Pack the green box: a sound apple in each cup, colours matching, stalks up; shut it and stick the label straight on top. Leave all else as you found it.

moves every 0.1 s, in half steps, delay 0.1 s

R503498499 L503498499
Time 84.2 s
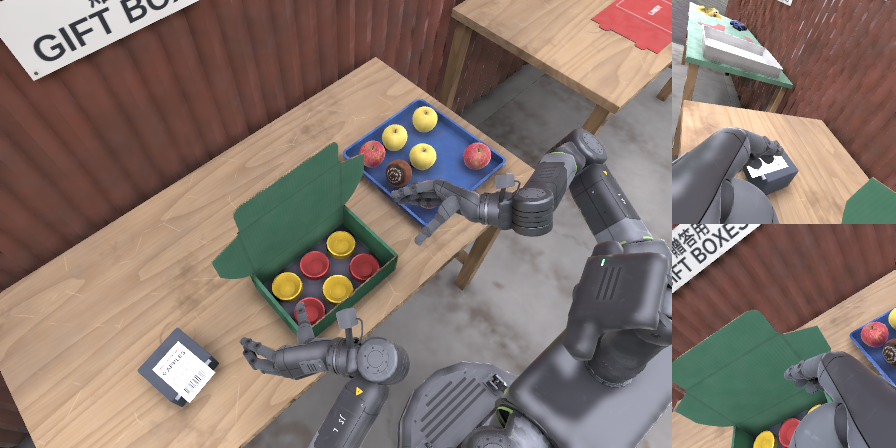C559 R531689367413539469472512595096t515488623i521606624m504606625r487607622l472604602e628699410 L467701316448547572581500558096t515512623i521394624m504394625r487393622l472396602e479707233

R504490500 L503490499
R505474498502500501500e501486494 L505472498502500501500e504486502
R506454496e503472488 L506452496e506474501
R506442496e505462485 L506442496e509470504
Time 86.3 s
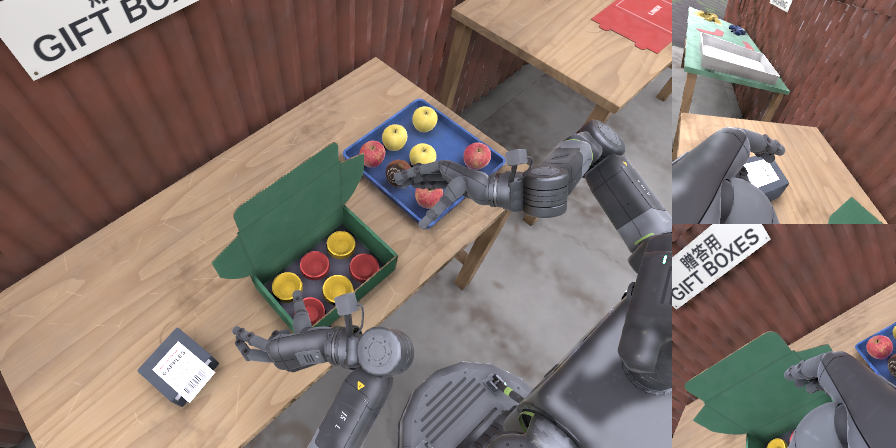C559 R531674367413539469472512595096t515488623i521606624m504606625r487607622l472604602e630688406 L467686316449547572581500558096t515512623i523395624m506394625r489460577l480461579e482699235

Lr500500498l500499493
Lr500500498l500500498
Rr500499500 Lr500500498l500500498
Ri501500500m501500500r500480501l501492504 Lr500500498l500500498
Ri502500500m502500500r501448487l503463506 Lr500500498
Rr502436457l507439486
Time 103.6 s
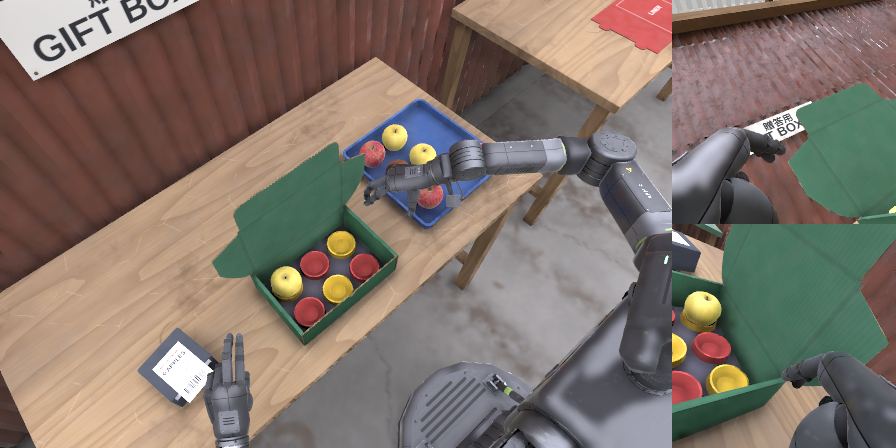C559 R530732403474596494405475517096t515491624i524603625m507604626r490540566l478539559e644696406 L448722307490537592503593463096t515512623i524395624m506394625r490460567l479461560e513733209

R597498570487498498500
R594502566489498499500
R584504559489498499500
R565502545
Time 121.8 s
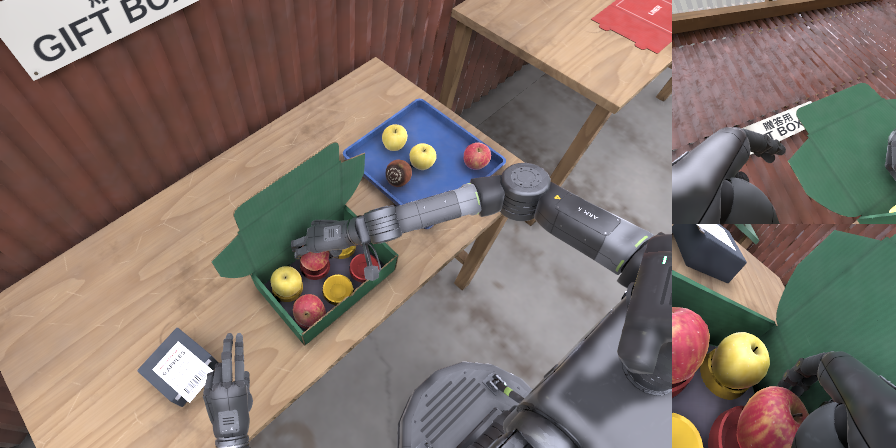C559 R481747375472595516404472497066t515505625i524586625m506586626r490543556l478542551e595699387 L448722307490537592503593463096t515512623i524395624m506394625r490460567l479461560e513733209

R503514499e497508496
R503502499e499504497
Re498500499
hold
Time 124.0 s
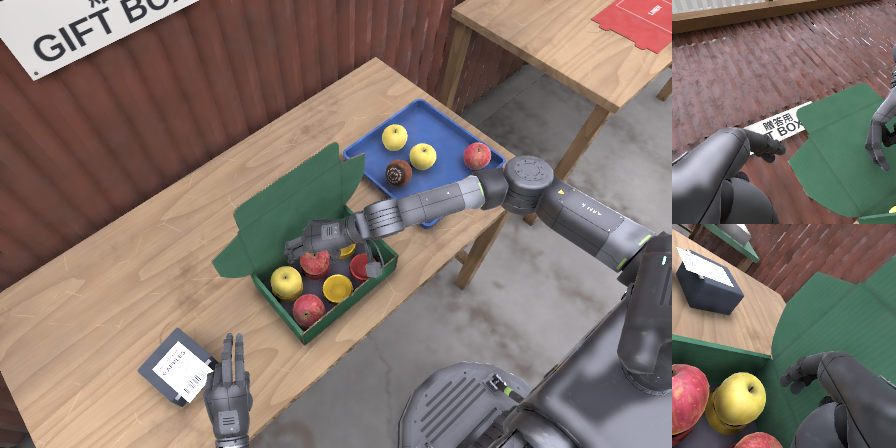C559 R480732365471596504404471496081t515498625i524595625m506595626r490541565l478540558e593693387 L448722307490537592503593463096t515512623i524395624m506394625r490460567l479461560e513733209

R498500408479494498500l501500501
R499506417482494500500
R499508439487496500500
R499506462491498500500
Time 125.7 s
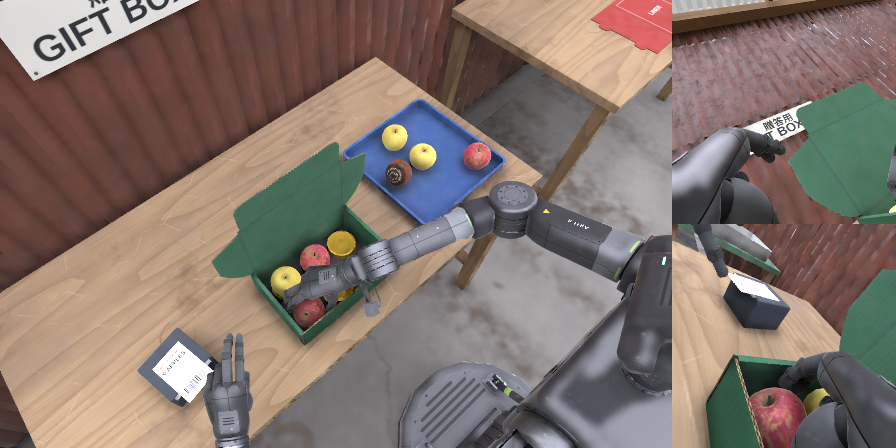C559 R479750343472595488404472497078t515500625i524593626m506594625r490540566l479539560e589705380 L448722307490537592503593463096t515512623i524395624m506394625r490460567l479461560e513733209

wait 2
Rt500500499i500499500m500498500
Rt500503500i500497500m500495500
hold
Rt500505500i500497500m500495500
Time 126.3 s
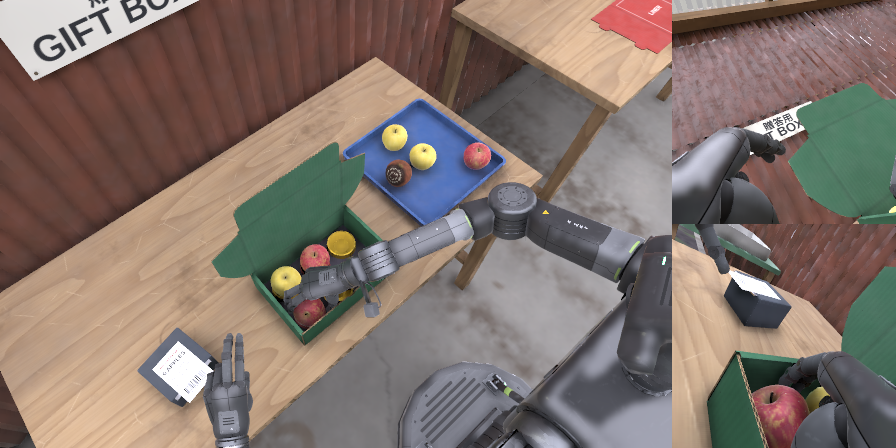C559 R479751344472595488404472497077t515501624i524592626m506592626r490540566l479539560e589705379 L448722307490537592503593463096t515512623i524395624m506394625r490460567l479461560e513733209

Ri500497500m500495500
R503498499i500497500m500495500
Rt500504500i500496500m500500499
Rt500503500i500501500m500499500
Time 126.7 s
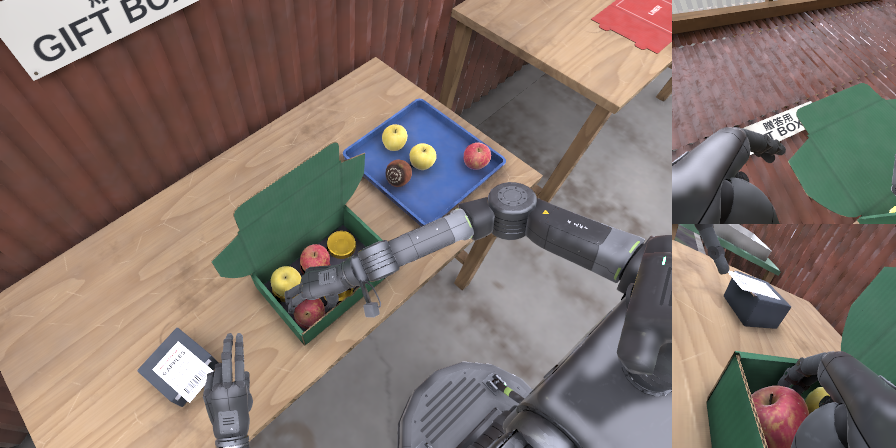C559 R479751344472595488404472497068t515505624i524589626m506587626r490540566l479539560e589705379 L448722307490537592503593463096t515512623i524395624m506394625r490460567l479461560e513733209

R503498499t500508500i500498500m500497499r500500498l500500498
Rt501512500i499496500m500493499r500500497
Rt501512500i499494500l501500497
Rt501513499i499493500m500492499r500500497
Ri500493500r500500497l501501497
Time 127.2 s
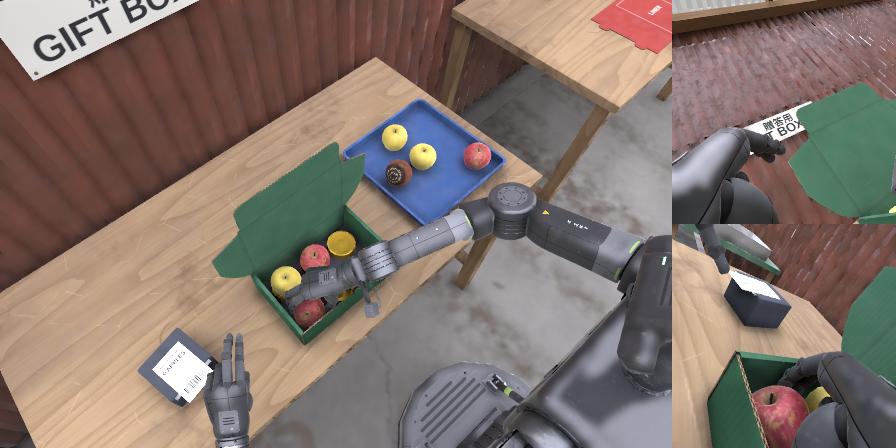C559 R479751344472595488404472497066t515507624i523589625m506587625r490540564l479539557e589705379 L448722307490537592503593463096t515512623i524395624m506394625r490460567l479461560e513733209

hold
Rt501513500r500500497l500500498
Rr500500497l500500498
R503494499
R503492499r500501497l500501498
R502488501495500502500
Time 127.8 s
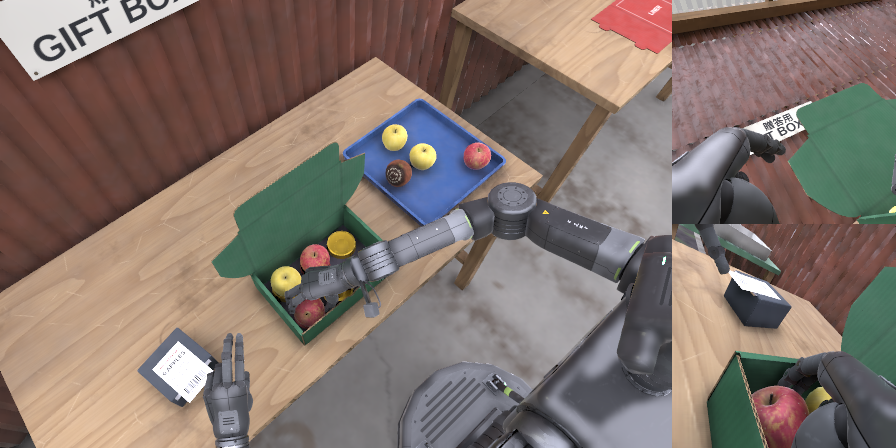C559 R479751343473595488404472497065t515507624i524588625m506586625r490540559l479540553e589705379 L448722307490537592503593463096t515512623i524395624m506394625r490460567l479461560e513733209

R503484504487498503500
R505486509479498503500r499501499l500501499
R505488513471496504500
R505492516465496503500
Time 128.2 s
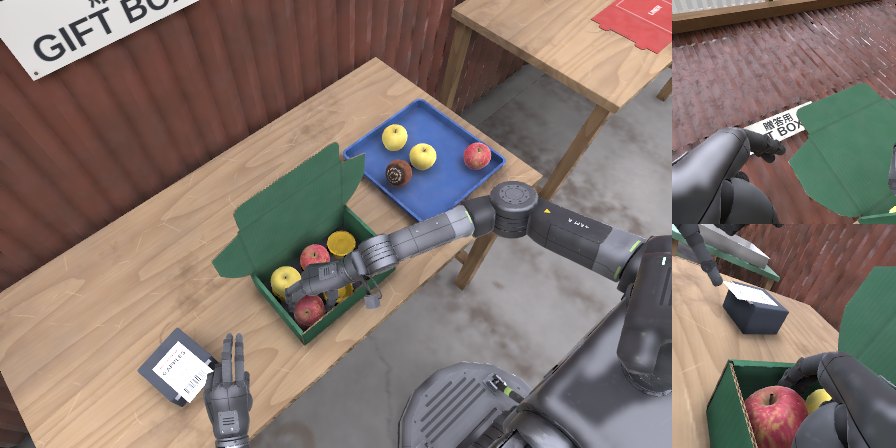C559 R479749344472593478404471499065t515507625i524588625m506586625r490541557l478541552e590706380 L448722307490537592503593463096t515512623i524395624m506394625r490460567l479461560e513733209

R504494515462496504500r500501499
R504500515462496504500
R503502513462496506500
R504504511463496507500
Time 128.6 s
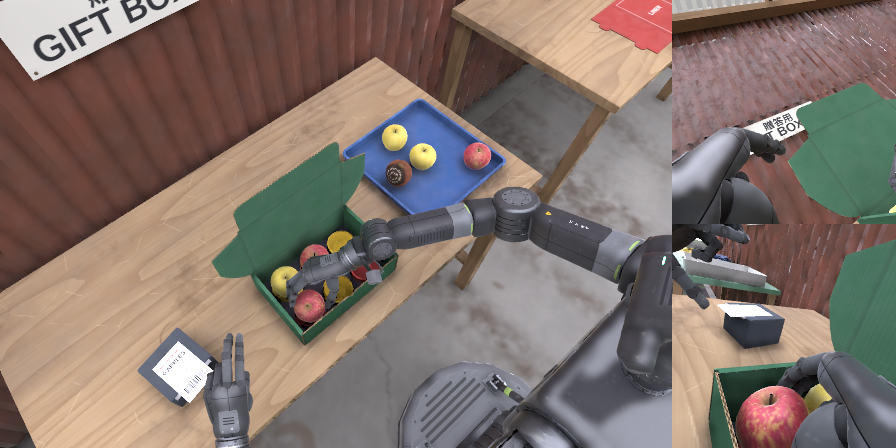C559 R479748346470584455405468504065t515507625i524588625m506586625r490542556l478542551e593711381 L448722307490537592503593463096t515512623i524395624m506394625r490460567l479461560e513733209

R503506508469496505500
R504508506476498504500e498526481
R504510502483498503500e497512487
R503508499490500502500e496504494
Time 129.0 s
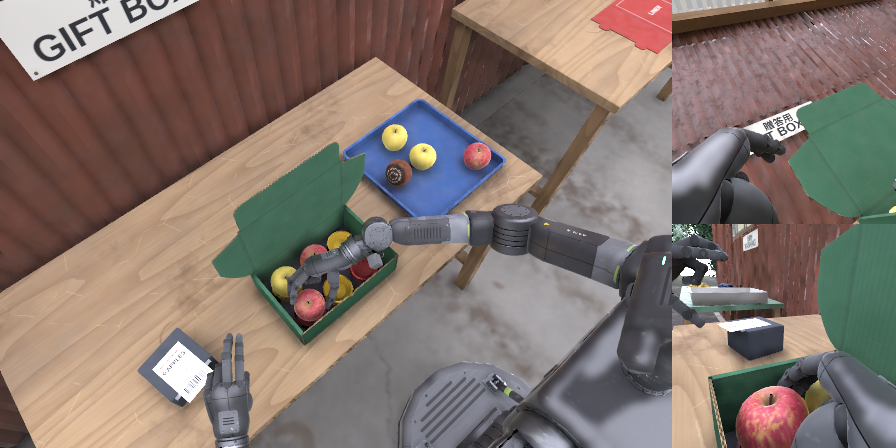C559 R479750347469572438406467508065t515507625i524588625m506586625r490542556l478542551e594720377 L448722307490537592503593463096t515512623i524395624m506394625r490460567l479461560e513733209

R503508499e495500496
Re496496498
hold
hold
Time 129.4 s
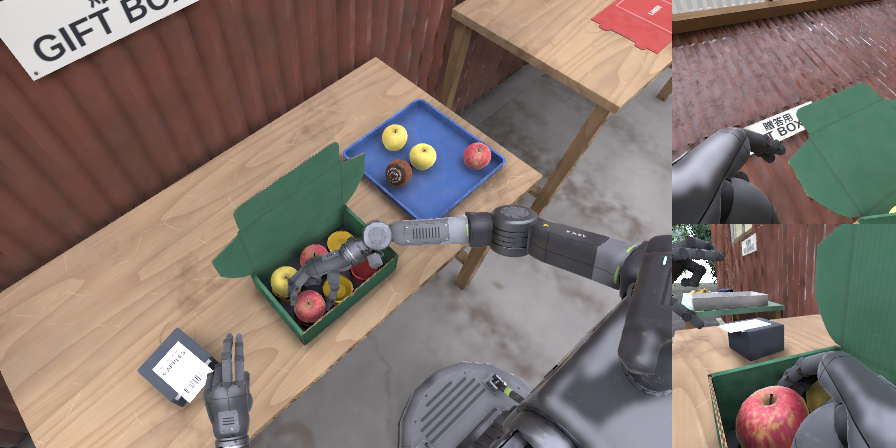C559 R479751347469570436406467509065t515507625i524588625m506586625r490542556l478542551e594721376 L448722307490537592503593463096t515512623i524395624m506394625r490460567l479461560e513733209

hold
R502500501t500507500i500497500m500496500
Rt499500500i500499500m500499500e495494502
Rt500499500i500501500m500501500
R504500502t500498500i500502500m500502500
Rt500498500i500503500m500503500
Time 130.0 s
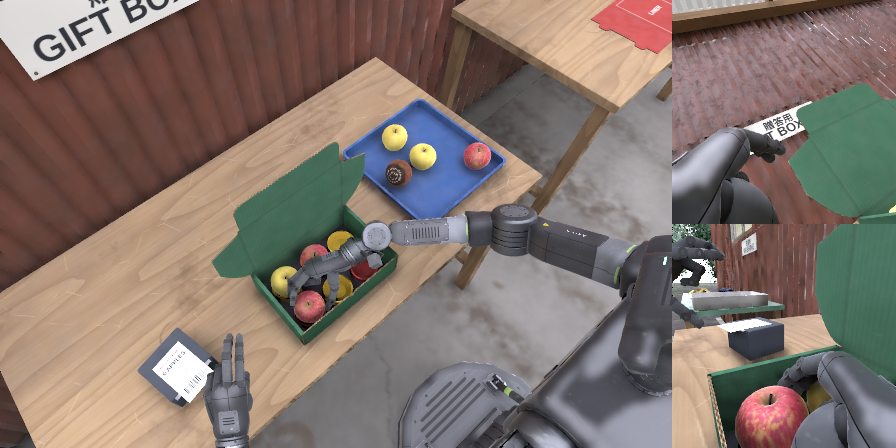C559 R479751347469570436406467509068t515505625i524589625m506587625r490542556l478542551e594720376 L448722307490537592503593463096t515512623i524395624m506394625r490460567l479461560e513733209

Rt500497500i500503500m500503500
R503496499t500492500i500508500m500509500r500500503l500499501
R503490499t500488499i499510500m500513500r500499504l501497503
R504472497t500489499i499507500m500512500r500497504l501498505
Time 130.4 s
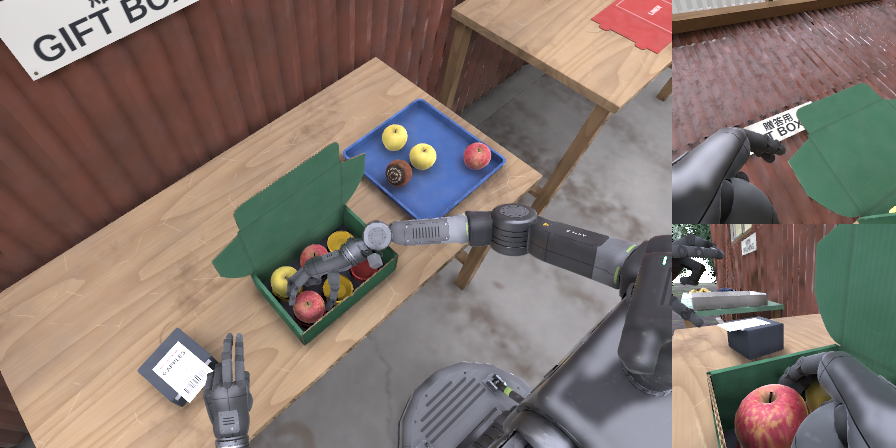C559 R479752347469570436406467509076t515502625i524594625m506591625r490542556l478542551e594720376 L448722307490537592503593463096t515512623i524395624m506394625r490460567l479461560e513733209

R505450498i500504500r500499505l500499503
R507426499i500502500r500500504l500500502
R514412503503502499500r500500504l500500502
R529416514504508497500r500500502e524424556
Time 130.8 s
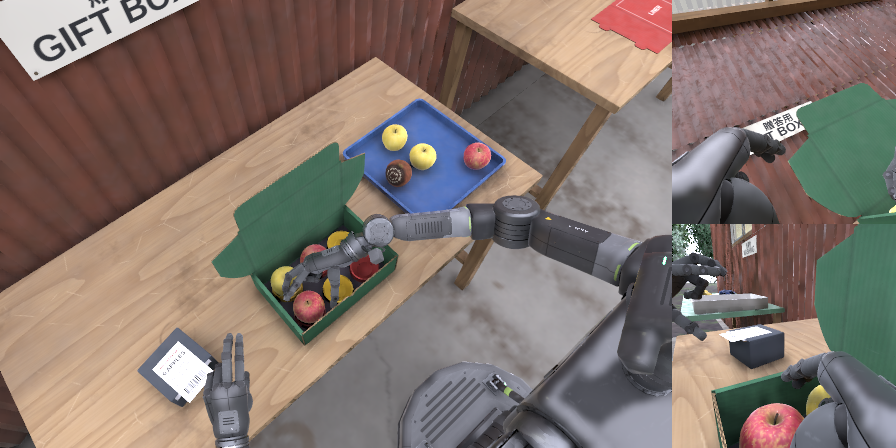C559 R479743347469570436406467509096t515491624i524603625m506603625r490541562l478539556e595716380 L448722307490537592503593463096t515512623i524395624m506394625r490460567l479461560e513733209

R544428528506512496500r500500502
R559452551507514495500r500500502l500500502
R568474569507516495500
R572490584508518493500e573448551
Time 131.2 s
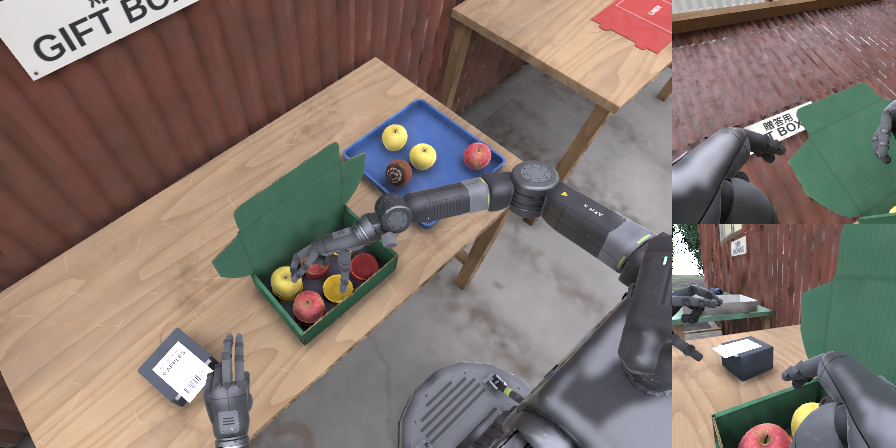C559 R487730352466574441406468515096t515491624i524603625m506603625r490541565l478539558e603700392 L448722307490537592503593463096t515512623i524395624m506394625r490460567l479461560e513733209

R572494589508518493500l501500501e574450545
R572496589510516494500e575456537
R572498589510516494500e574466530
R572496589510516494500e575470524
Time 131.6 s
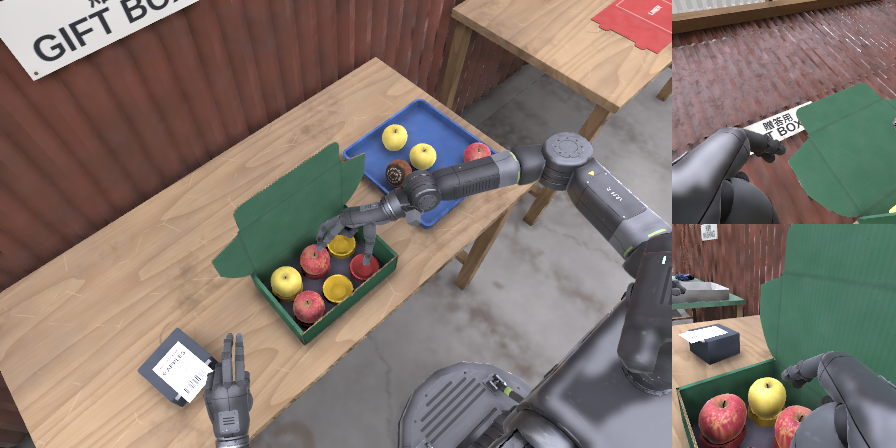C559 R501729370463578450407471525096t515491624i524603625m506603625r490540566l479539559e618691402 L448722307490537592503593463096t515512623i524395624m506394625r490460567l479461560e513733209

R574498590508518493500e575476519
R574496590510518494500e573478516
R572498589510518494500e570482512
R572496589510516494500e570484508
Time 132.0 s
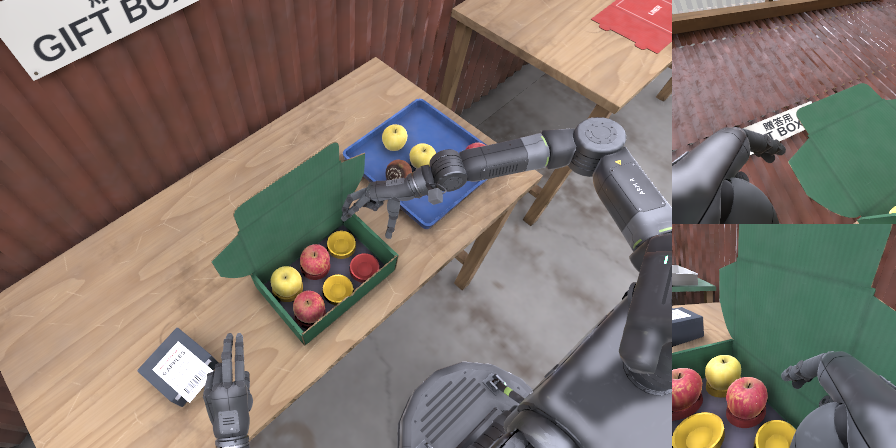C559 R515729389460583460410473534096t515491624i524603625m506603625r490540566l479539559e633685406 L448722307490537592503593463096t515512623i524395624m506394625r490460567l479461560e513733209

R571496591509516495500e567486504
R571496591509518495500
R572500589508518493500
R571498591508518493500
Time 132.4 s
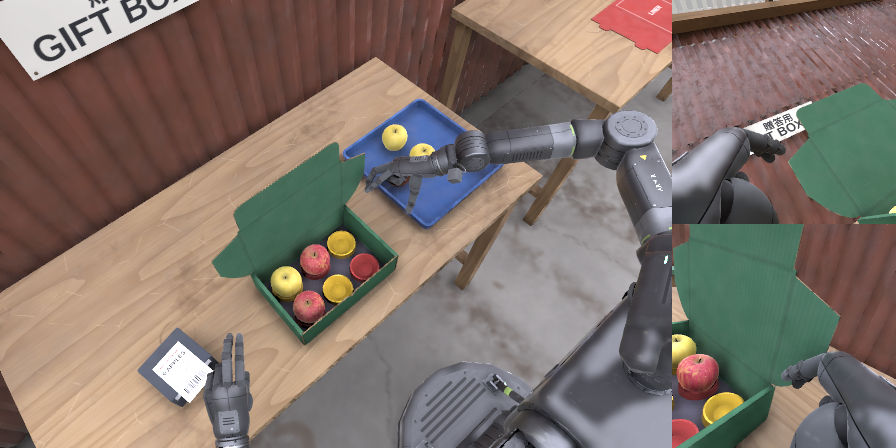C559 R529729407459586470414474543096t515491624i524603625m506603625r490540566l479539559e647683407 L448722307490537592503593463096t515512623i524395624m506394625r490460567l479461560e513733209

R566500593510518494500
R562504597510518494500e538494496
R557506597510516494500e529496496
R555506601510518494500e521498497
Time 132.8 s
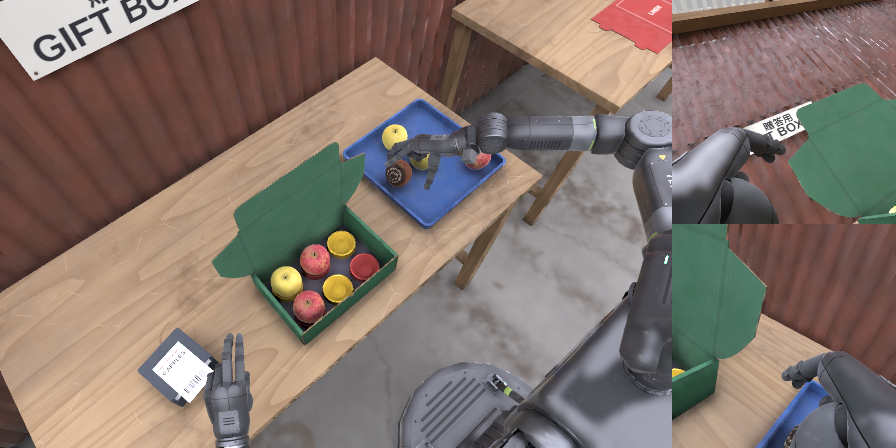C559 R542729426460590481418475552096t515491624i524603625m506603625r490540566l479539559e657682406 L448722307490537592503593463096t515512623i524395624m506394625r490460567l479461560e513733209

R552508599510518494500e517504497
R551512596509518495500e513506497
R546512587509516495500e504508500
R536508567506512496500e503502499
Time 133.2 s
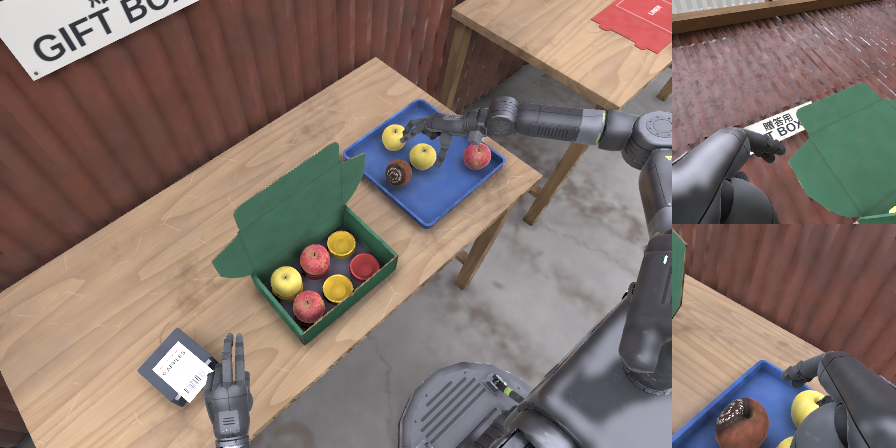C559 R552731446462592491424475560096t515491624i524603625m506603625r490540566l479539559e660683406 L448722307490537592503593463096t515512623i524395624m506394625r490460567l479461560e513733209

R524506543504508497500
R512502521
hold
hold
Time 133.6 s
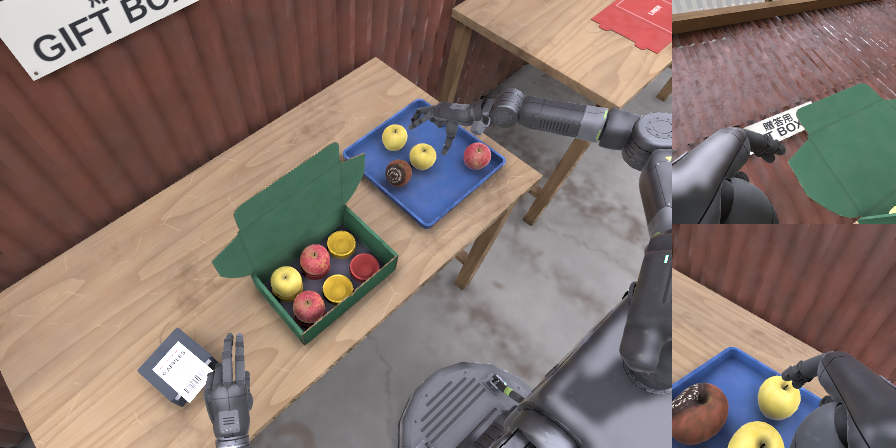C559 R558733456464593496427474564096t515491624i524603625m506603625r490540566l479539559e661684406 L448722307490537592503593463096t515512623i524395624m506394625r490460567l479461560e513733209

hold
hold
hold
R500498500
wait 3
R501520498t500508501i500496500m500495500
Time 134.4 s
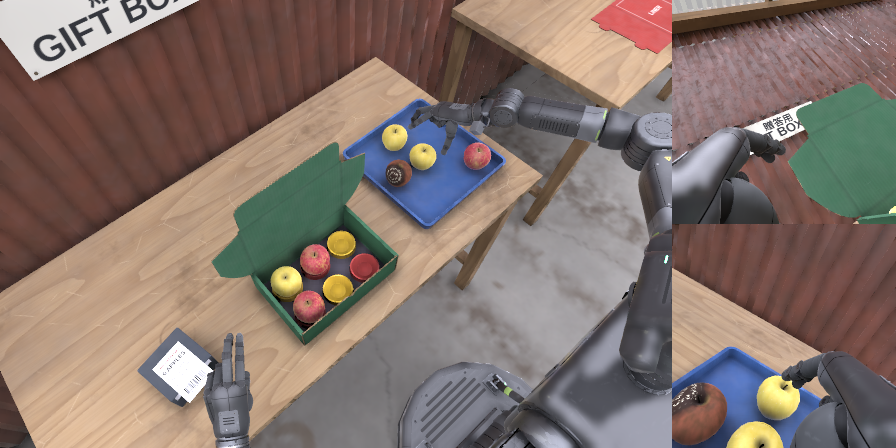C559 R557733457464593496427474564096t515491624i524603625m506603625r490540566l479539559e660684406 L448722307490537592503593463096t515512623i524395624m506394625r490460567l479461560e513733209

R501542498
R503564499i500496500m500495500
R502568501t499504500i500496500m500495500
R502562501t499504500i500495500m500495500
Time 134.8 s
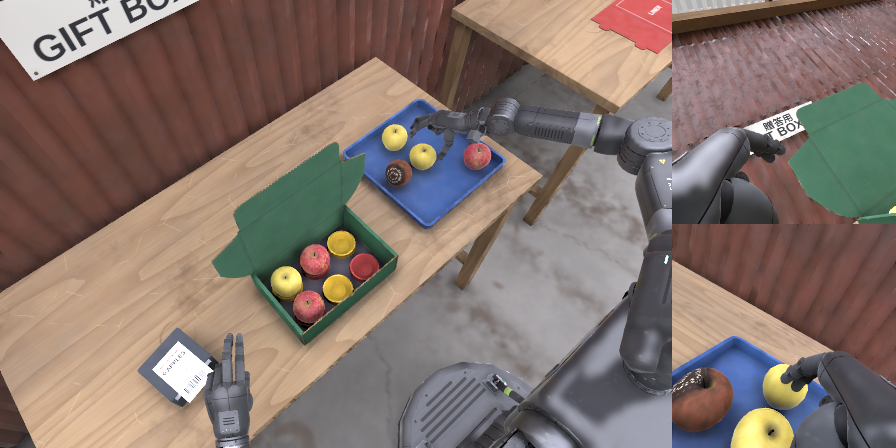C559 R557742456464593496427475564085t516499625i523598625m506598625r490540566l479539559e660687406 L448722307490537592503593463096t515512623i524395624m506394625r490460567l479461560e513733209

R502548501t500504500m500495500
R502530501t500504500i500496500m500495500
R502516501t500504500i500496500m500495500
R501506498t500504500i500496500m500495500
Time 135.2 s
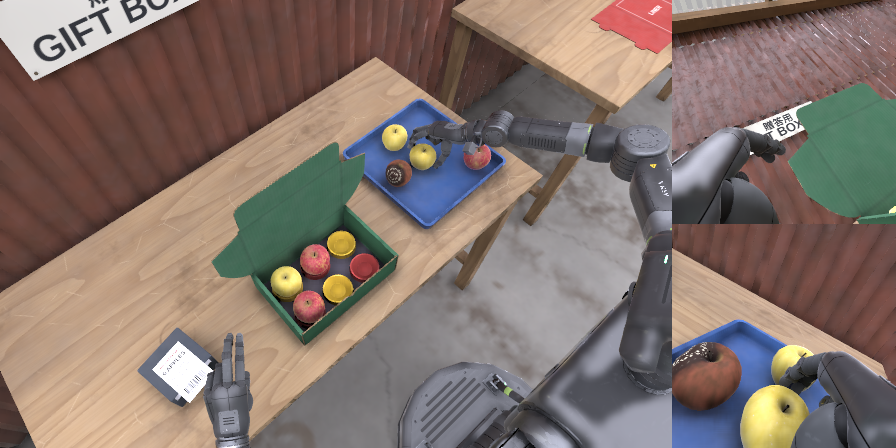C559 R557751457464593496427474564074t515503625i523593626m506592625r490540566l479539559e658692406 L448722307490538592503593463096t515512623i524395624m506394625r490460567l479461560e513733209

R501500498t500504500i500496500m500495500
Rt500504500i500496500m500500501
Rt500499500i501500500m500499500
Rt500504500i500499500m500498500r500500499
Rt501508500i500497500m500494499r500500497l500500498
Rt501512500i499495500m500494499
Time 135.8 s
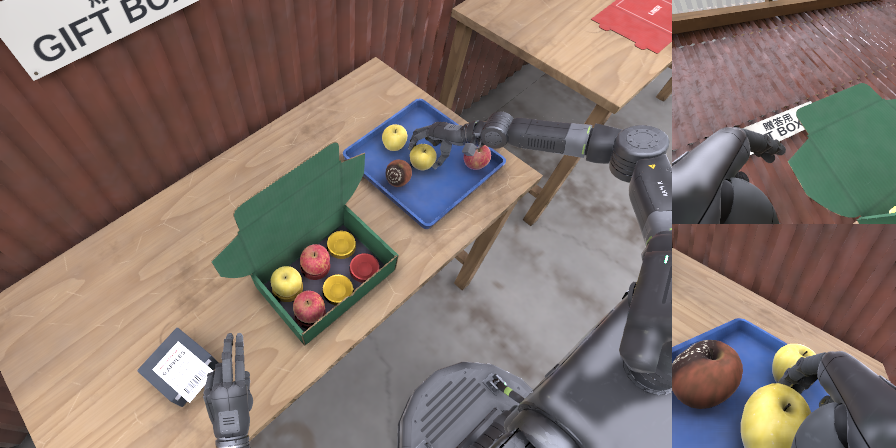C559 R557752457464593496427474564069t515506625i524590625m506589625r490540566l479539559e658693406 L448722307490537592503593463096t515512623i524395624m506394625r490460567l479461560e513733209

Ri499495500r500500497l501500497
Rt501512499i499494500m500493499r500500497l501501497
Rr500500497
Rr500500497l500500498
Rt500511500m500493500r500500497l500500498
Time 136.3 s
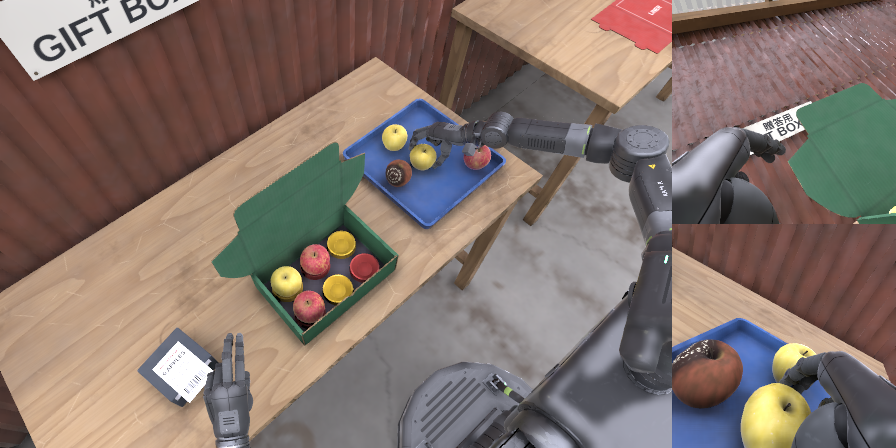C559 R557752457464593496427474564066t515507624i523588625m506588625r490540561l479540555e658693406 L448722307490537592503593463096t515512623i524395624m506394625r490460567l479461560e513733209

hold
R501486498t500512500r500501497l500501498
R500464496e506476501
R496438489500496500500e508466502
R492418476500492500500i500495500m500494499r499501499l500501498
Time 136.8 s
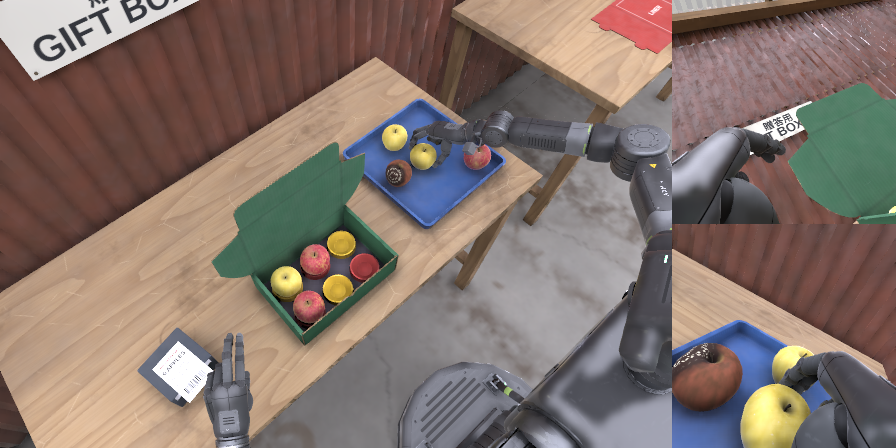C559 R557750456464593496427474564066t515507624i523588625m506587625r490541558l479541553e658691406 L448722307490538592503593463096t515512623i524395624m506394625r490460567l479461560e513733209

R483412458500488500500
R475410443500486500500
R467424430500482500500r500501499
R463440422500482500500e493470501
